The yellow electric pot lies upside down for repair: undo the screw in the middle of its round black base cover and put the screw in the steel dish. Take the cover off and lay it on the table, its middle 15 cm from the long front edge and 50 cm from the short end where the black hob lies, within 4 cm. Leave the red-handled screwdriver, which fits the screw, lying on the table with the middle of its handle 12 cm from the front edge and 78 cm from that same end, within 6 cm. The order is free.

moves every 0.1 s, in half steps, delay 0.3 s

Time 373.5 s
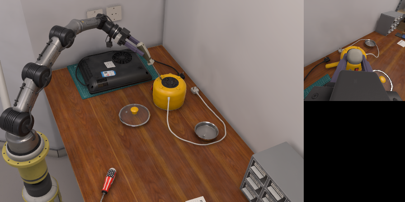C543 R498730580585542469465501406033e417682535

R483528507493502483500
R485526505495502485500
R483524507493500483500
R483528507493500481500
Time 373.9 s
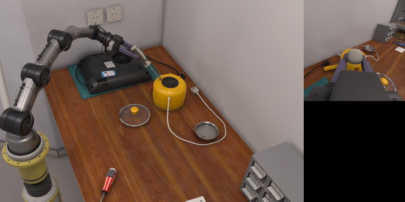C543 R492735582591524466465500406033e412689541

R483526507492500479500
R492518503493500483500
R500508500497500492500
R501502499498500496500
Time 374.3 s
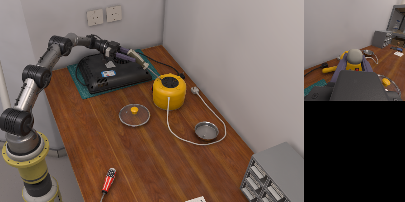C543 R489741584593508465465501406033e411699545

hold
hold
hold
R503492500
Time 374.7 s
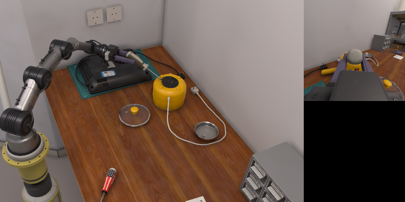C543 R488743584594501465465500406033e410704546

R504484498
R504482498
R503484497
R500488494
R497496489
